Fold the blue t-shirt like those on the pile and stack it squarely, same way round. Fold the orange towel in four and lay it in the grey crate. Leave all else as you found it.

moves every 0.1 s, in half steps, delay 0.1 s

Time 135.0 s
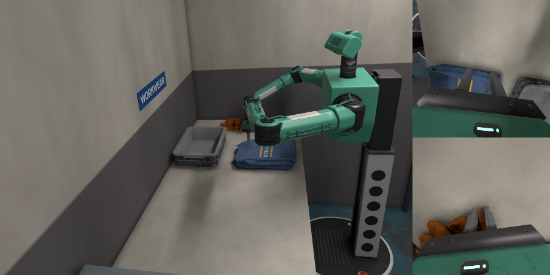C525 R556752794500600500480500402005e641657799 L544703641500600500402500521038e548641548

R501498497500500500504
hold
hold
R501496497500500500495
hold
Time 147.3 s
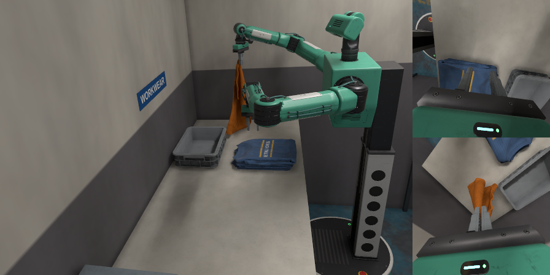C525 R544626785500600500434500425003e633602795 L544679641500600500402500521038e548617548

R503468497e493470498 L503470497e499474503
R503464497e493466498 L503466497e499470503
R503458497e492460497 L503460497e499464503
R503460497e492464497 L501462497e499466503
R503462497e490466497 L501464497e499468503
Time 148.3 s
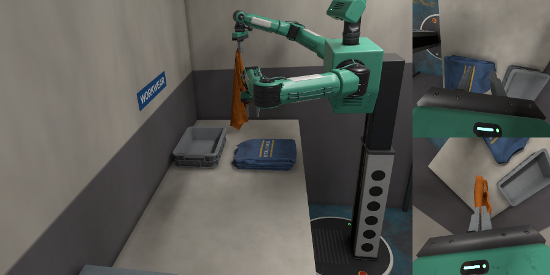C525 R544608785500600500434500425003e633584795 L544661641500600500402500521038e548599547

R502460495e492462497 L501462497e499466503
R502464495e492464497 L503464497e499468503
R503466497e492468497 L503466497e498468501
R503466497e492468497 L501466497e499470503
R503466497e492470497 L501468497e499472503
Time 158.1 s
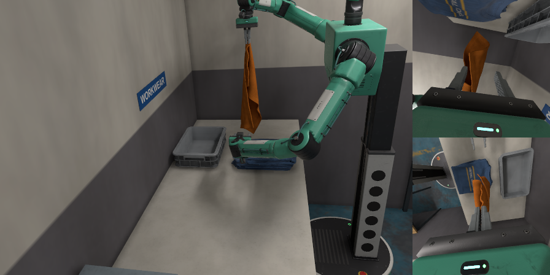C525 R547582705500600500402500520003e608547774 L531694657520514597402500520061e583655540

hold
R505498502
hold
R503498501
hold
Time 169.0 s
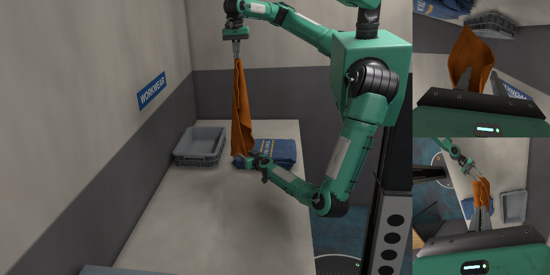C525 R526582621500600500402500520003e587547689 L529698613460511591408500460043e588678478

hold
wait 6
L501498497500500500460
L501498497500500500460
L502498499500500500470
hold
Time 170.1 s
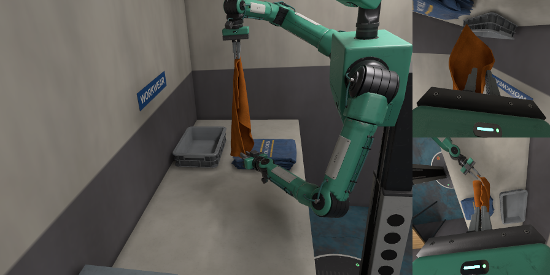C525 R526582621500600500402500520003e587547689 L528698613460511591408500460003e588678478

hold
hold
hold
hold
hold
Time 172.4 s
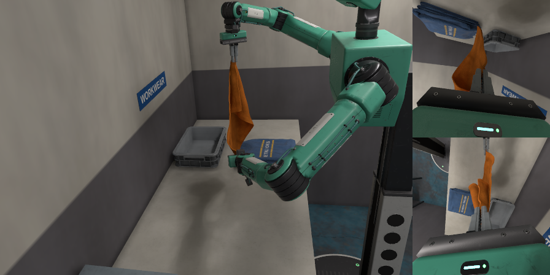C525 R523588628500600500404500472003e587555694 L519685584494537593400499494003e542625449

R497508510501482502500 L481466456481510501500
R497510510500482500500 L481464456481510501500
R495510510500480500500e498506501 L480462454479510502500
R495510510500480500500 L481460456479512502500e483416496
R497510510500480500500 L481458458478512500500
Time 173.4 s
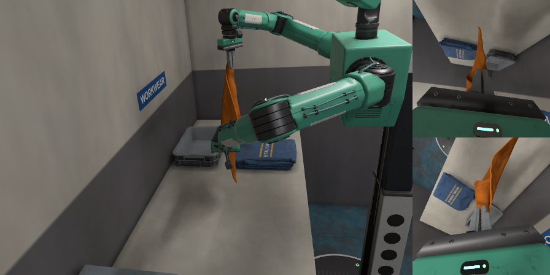C525 R519595634500600500420500440003e588560696 L506665560509569572401499514003e535581444

R495512509500480500500 L484454463477508502500e503458501
R497512508500480500500 L482454464477506502500e501450508
R497512510500480500500 L482454464477504502500e502448510
R495512510501480502500 L482450466477502502500
R495512509501482502500 L485450467478502504500e503464507
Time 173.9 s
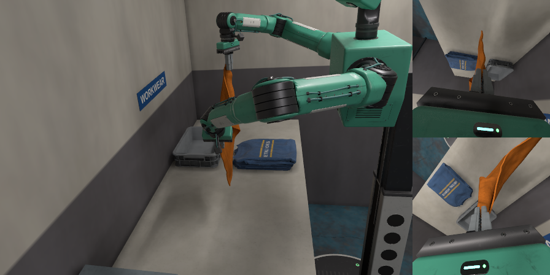C525 R517599637500600500433500426003e588563697 L500652550511582556402500519003e537567444

R496512506500482500500 L483450468476502505500e504470505
R496512506500482500500 L484450470478500504500e503466512
R494512507500482500500 L485450472478500504500e502458516
R494512507500482500500 L487450473478500504500e501460519
R496510506501480502500 L488450475478500504500e502460521
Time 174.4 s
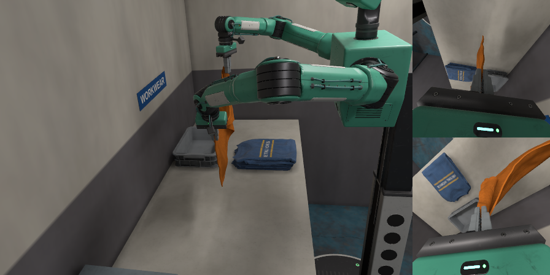C525 R514603639500600500448500414003e587565697 L495638541507593535402500519003e539556446

R498510505501480502500 L489452477478502504500e500472517
R498510505500482500500 L489450477480502504500e497486514
R495512504500484500500 L489452478482500503500
R495512504500484500500 L490454480482500503500
R495510504500484500490 L493454483482500503500
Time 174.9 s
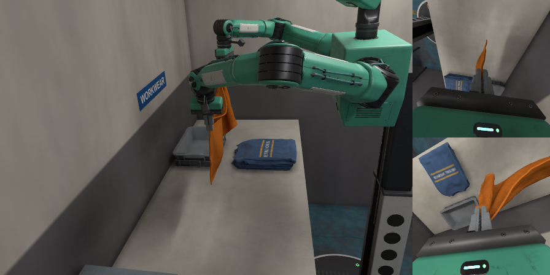C525 R513606640500600500462500407003e587567697 L491626535504598519402500519003e540549449

R495508504500484500500 L494454485484500502500
R497508503500484500500 L494454485486502503500
R497508503501486502500 L495456487486502503500e502472523
R497508503501486502500 L496458489486500503500e501470525
R499508503500486500500 L498460490488500503500e500478522
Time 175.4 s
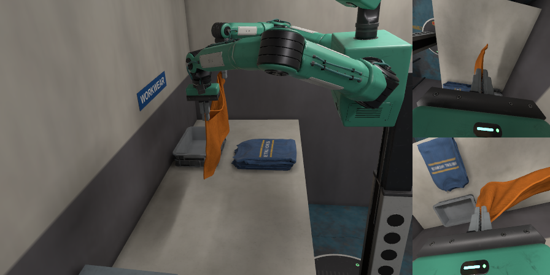C525 R511610641500600500477500403003e586569697 L488613531501600503402500519003e542541454

L500476494492502501500
R502500499
L501498497500500500500
hold
L504498499
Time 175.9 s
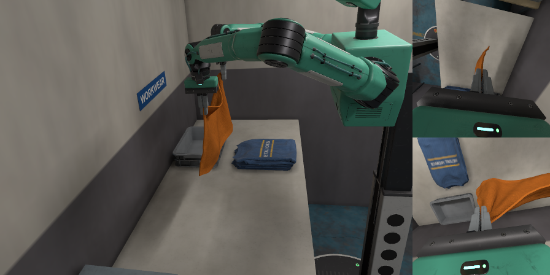C525 R510611642500600500480500402003e586569697 L488610530500600500402500520003e542539455

hold
L504498500
R504496499 L506498500
hold
hold
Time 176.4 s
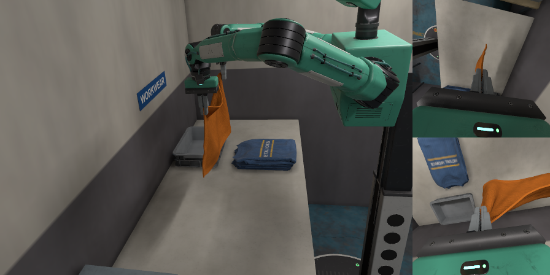C525 R510610642500600500480500402003e586569697 L488610530500600500402500520003e542539455

hold
hold
hold
hold
hold
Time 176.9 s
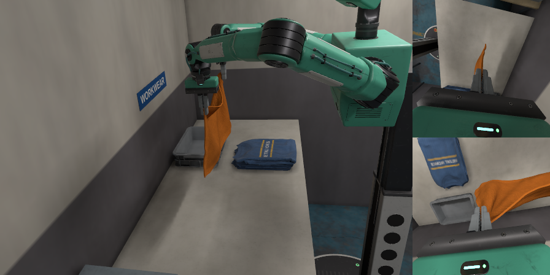C525 R510610642500600500480500402003e586569697 L488610530500600500402500520003e542539454

hold
hold
hold
hold
hold
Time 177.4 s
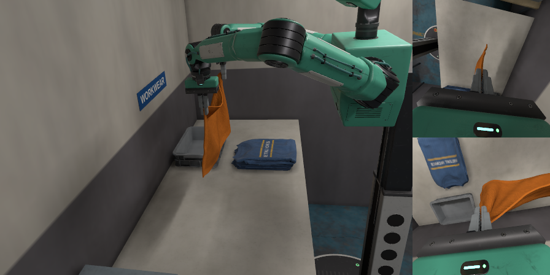C525 R510610642500600500480500402003e586569697 L488610530500600500402500520003e542539454

hold
hold
hold
hold
hold
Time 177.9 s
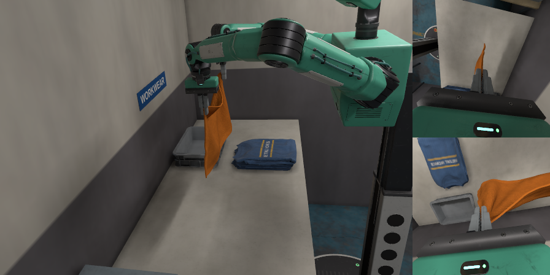C525 R510610642500600500480500402003e586569697 L488610530500600500402500520003e542539454

hold
hold
hold
hold
hold
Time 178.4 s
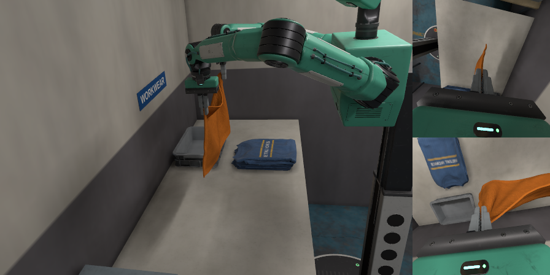C525 R510610642500600500480500402003e586569697 L488610530500600500402500520003e542539454

hold
hold
hold
hold
hold
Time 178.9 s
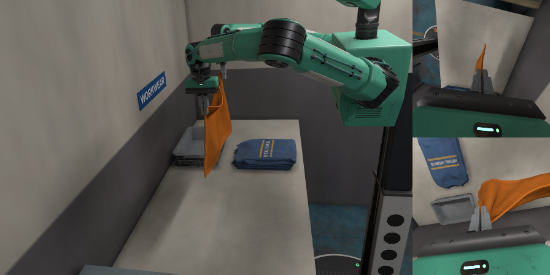C525 R510610642500600500480500402003e586569697 L488610530500600500402500520003e542539454

hold
hold
hold
hold
hold
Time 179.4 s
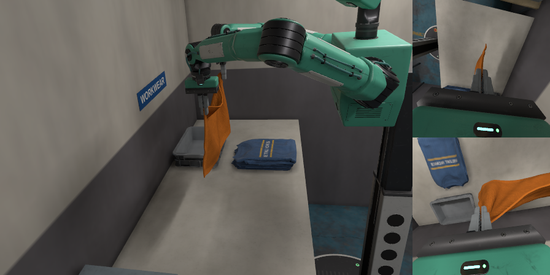C525 R510610642500600500480500402003e586569697 L488610530500600500402500520003e542539454

hold
R504504499 L503502501
R504512499e496512495 L503512501e497516508
R502522499e496522495 L502522499e496528506
R502530499e494534496 L504530499e497536503
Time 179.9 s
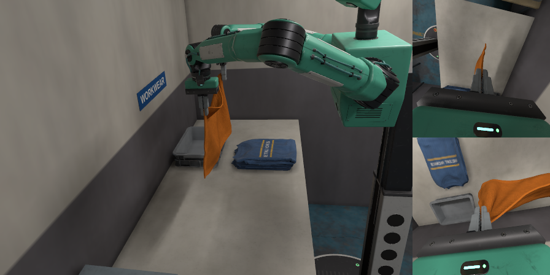C525 R511613641500600500480500402003e586572697 L488613531500600500402500520003e542542455

R502538499e495540498 L502538499e495540504
R503548501e495544498 L504546499e493546505
R503544501e497544497 L504544499e493546505
R504538499e495542498 L504540499e496544506
R504538499e494542496 L504540499e496544506
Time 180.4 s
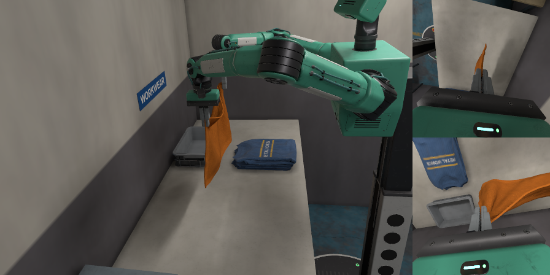C525 R510624642500600500480500402003e586583697 L488624530500600500402500520003e542553455

R504540499e494544496 L504538499e496544506
R504540499e494544496 L502540499e496546506
R504540499e494544496 L502540499e496546506
R502540499e494544496 L502542499e495546504
R502538499e494542496 L504538499e495544504
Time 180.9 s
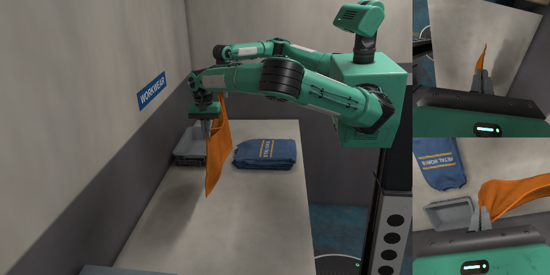C525 R510636642500600500480500402003e586595697 L488636530500600500402500520003e542565455

R504536499e497540497 L504534499e496542506
R504538499e497542497 L504536499e496544506
R503540501e495544498 L504540499e496546506
R503540501e494544496 L502542499e496546506
R502540499e494544496 L502540499e496546506
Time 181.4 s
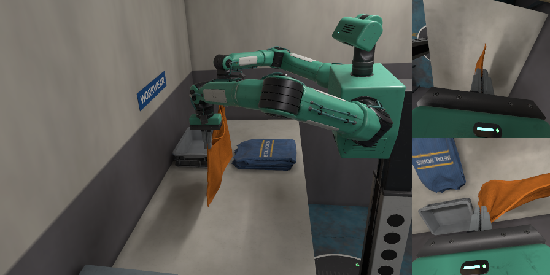C525 R510648642500600500480500402003e586606697 L488647530500600500402500520003e542576455

R502542499e494546496 L503542501e495546504
R504540499e495544498 L504540499e495544504
R504536499e497540497 L504536499e495542504
R504536499e497540497 L502536499e496542506
R502538499e494542496 L502538499e496544506
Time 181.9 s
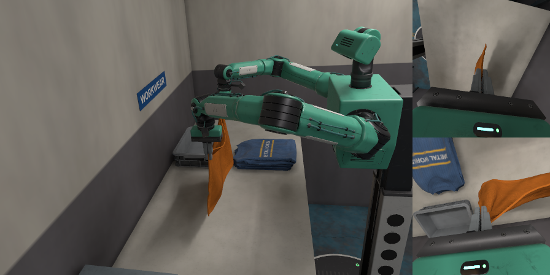C525 R510659642500600500480500402003e586617697 L488659530500600500402500520003e542588455

R502538499e494542496 L502540499e496544506
R502536499e497542497 L502538499e497544503
R504532499e497540497 L504532499e498542505
R504522499e496534495 L504522499e500534504
R502512499e494520496 L504512499e498522505
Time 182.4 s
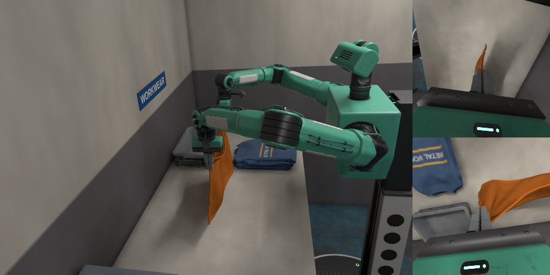C525 R511669641500600500480500402003e586628697 L488669530500600500402500520003e542598455

hold
hold
L503500501
hold
hold
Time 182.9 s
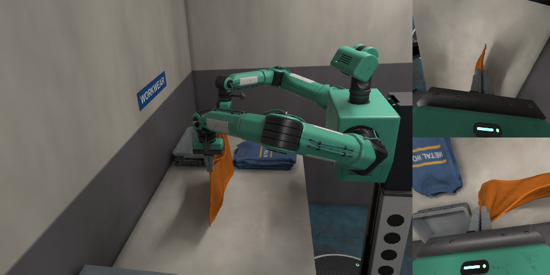C525 R510670641500600500480500402003e586628697 L488670530500600500402500520003e542599455

hold
hold
hold
hold
R499512503500494500500 L490508497
R494524507501490502500 L480520497
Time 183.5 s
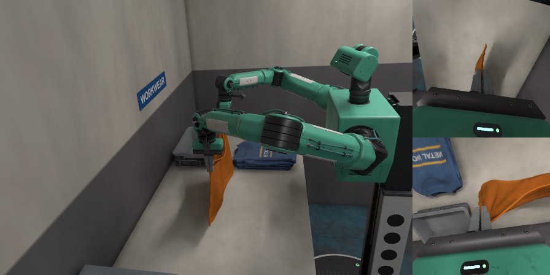C525 R510670642500600500481500402003e586629697 L488670530500600500402500520003e542599455

R495530509501488502500 L478528498
R500532506500488500500 L484530498
R507534502500490500500 L495530498
R511534500500492500500 L503532497e491512506
R517534500500492500500 L507536497
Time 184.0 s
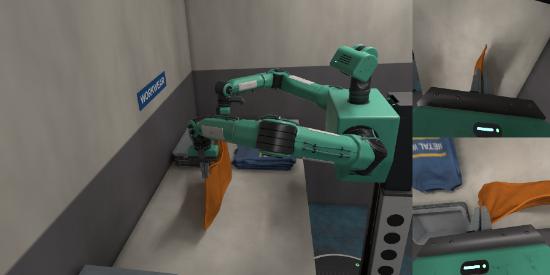C525 R510680643500600500490500400003e586633698 L483679530500600500402500520003e539604456

R519534499501492502500 L511538496e489528494
R520532496501492502500 L516538496501500502500e488540485
R525530492501494502500 L519538495
R531528492501494502500 L526534494501500502500
R536526494501494502500 L532530494
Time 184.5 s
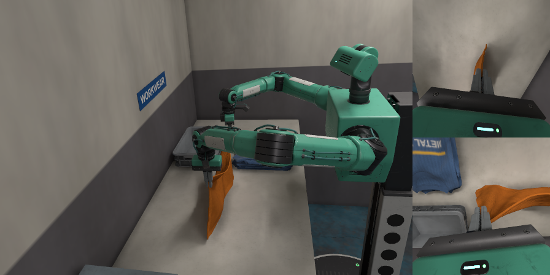C525 R515689642499600501497501400003e590637701 L487689529499600500402499519003e538610453

R540528493499494503500 L538528494501502504500
R540528493500494504500 L540530493
R539526491 L541530490501500502500
R539528491501498502500 L539530491501500502500
R538528492501498502500 L539528491e503528480
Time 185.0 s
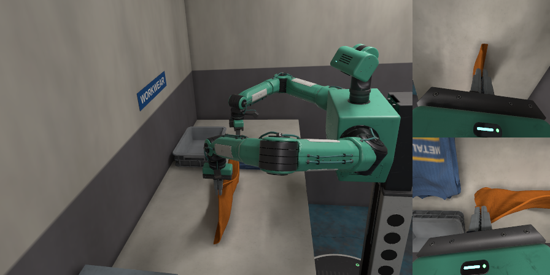C525 R525697640496600501501501400003e596641705 L497698527497600501402497520003e540613447

R538528492501498502500 L538528492499500503500e501532480
R539526491501498502500 L538528494500500504500e503516486
R540526493501498502500 L540528493
R540528493e517506511 L540528493501500502500
R539528491501498502500 L542528492501500502500
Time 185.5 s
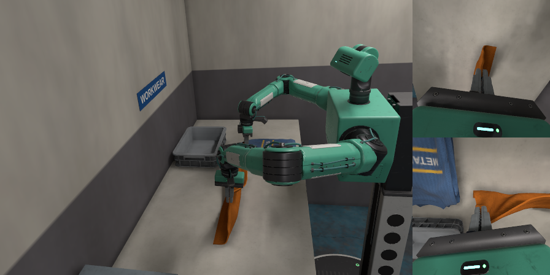C525 R535705638494600501502501400003e601644708 L507706525494600501402494519003e541618442

R539526491 L540528493501502504500e503528481
R542526492501498502500 L539528491e503538480
R539524491 L541528490501500502500e503528486
R539524491501500502500 L542526492e503520490
R540524493499500503500 L540526493499500503500
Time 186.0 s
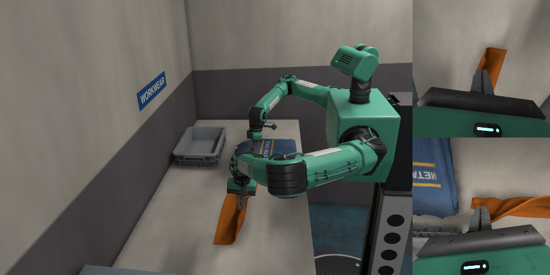C525 R546713636492600502503502400003e606647710 L518714523492600502402492520003e543624437

R540524493500498504500 L540526493500500504500
R540524493 L540524493
R539522491 L539522491e504526488
R538522492501498502500 L539522491501500502500e506538483
R538520492 L538522492
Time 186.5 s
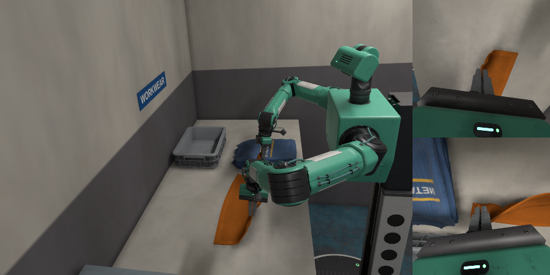C525 R556720634490599502504502400003e611651712 L528721521490599502402490519003e544631434

R538518492 L538522492501502504500
R536520494501500502500 L538520494
R536518494 L536518494501500502500
R536518492501498502500 L536518492499500503500
R534516493 L534518493
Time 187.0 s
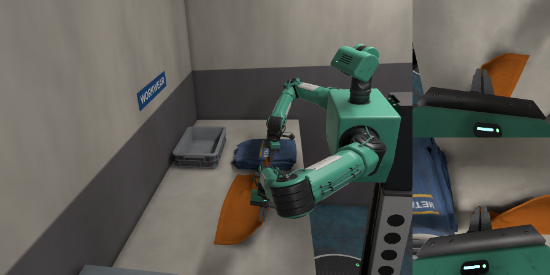C525 R566726632488599502504503400003e614654713 L538727519488599503403488519003e545636432

R532514494501500502500 L534516493501500502500e504526494
R530514495501500502500 L532514494501500502500e509534484
R529512493501498502500 L529512493e507530491
R519506495 L517508495501500502500
hold
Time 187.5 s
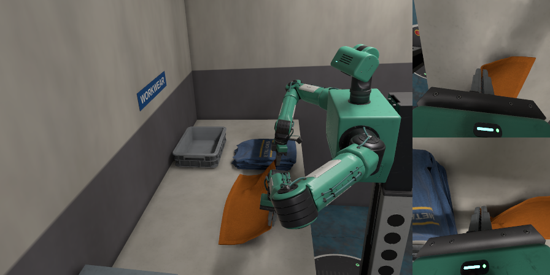C525 R574730631486599503505503400003e616656714 L546731517487599503403487519003e546642429

hold
hold
hold
hold
R500500500
L500498500
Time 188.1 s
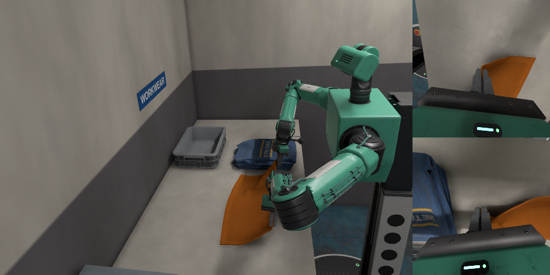C525 R574730631486599503505503400003e616656713 L546732517487599503403486519003e546642429

hold
hold
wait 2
R506506504501498502500 L504506494500500504500
R510514509501498504500 L506512487500500506500
R513516510501498504500 L507516484500500506500
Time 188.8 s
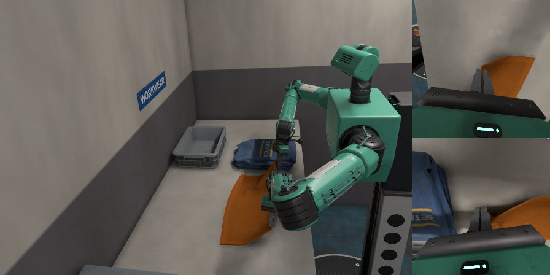C525 R574731631486599503505504400003e618657714 L546733516485599503403485519003e547643428

R513518510501498504500 L509518484501500508500
R513520510502496506500 L509518486501500508500
R516522507502496506500 L510518487501500508500e514524486
R515522505501496504500 L513520490501500508500e516536485
R516522502501498504500 L513522490501500508500e516536485
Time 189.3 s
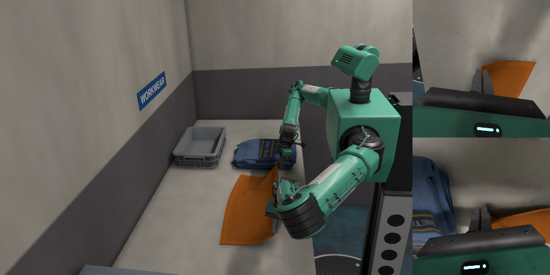C525 R577737634481598504508505400003e623659715 L549738513479598504404478519003e551650425

R518522502501498504500 L514520492501500508500e509524490
R517522500502498506500 L517520493502500510500
R517524500502498506500 L517522493501500508500
R519522499501496504500 L517520493501500508500e512528491
R519520499501496504500 L515518494503502507500e519530488
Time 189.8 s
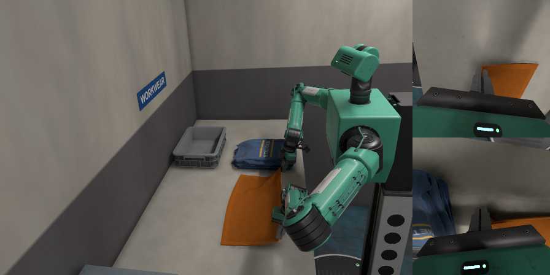C525 R582744634477597505510507401003e625663715 L553745511471596505406470519003e554657423

R518518497501498504500 L517518493503502507500e518528491
R516518498 L515516494500500506500e509524496
R514516499501498502500e497504499 L514514497500500506500e503518501
R510508498 L508508499e501510502
hold
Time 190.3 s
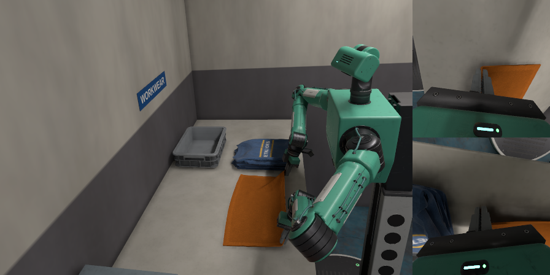C525 R585749634475597505511508401003e626665715 L556749510466594507408466519003e556662422

hold
hold
hold
R490488502499500496500 L492488501499498496500
R480478504499500492500 L482478503499498492500
R474474506498500490500 L476474505497500488500
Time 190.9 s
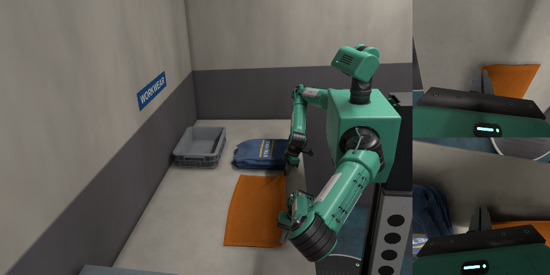C525 R583747634478597504511507401003e625663715 L554747510469595506407469518003e556660422

R474472506498500490500 L474474506497500488500
R474472506498500490500 L476472505497500488500
R472472505499500487500 L474472504499500486500
R470470505499500486500 L472472505499500486500
R470470505497502486500 L472470506497500486500
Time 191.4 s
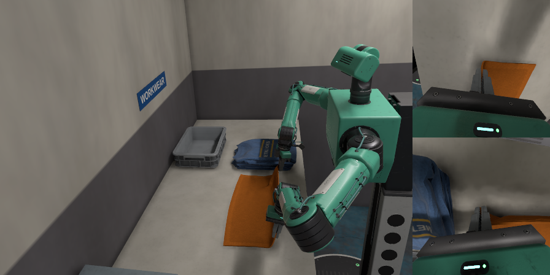C525 R575739636490599503511504401003e620658715 L546739512482598504404481519003e554653422

R468470506497502488500 L472470506496500484500
R469470508497500486500 L470472505498500484500e484470515
R466472507497500486500 L470474505497500482500
R466474507499500486500 L470476505497500482500
R466478507499500486500 L468478506498500484500
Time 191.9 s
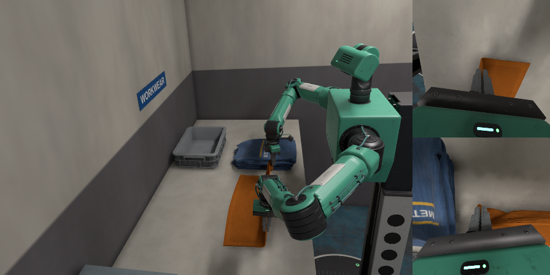C525 R566732638503600500510500400003e614653713 L538732513497600501402497519003e550646426

R466482507497500486500 L468480506496500484500
R465486505497500486500 L468486506495500483500
R466490507496502484500 L469490508497500482500
R464498508496502484500 L468498506498500484500
R466504507497500486500 L468504506498500484500
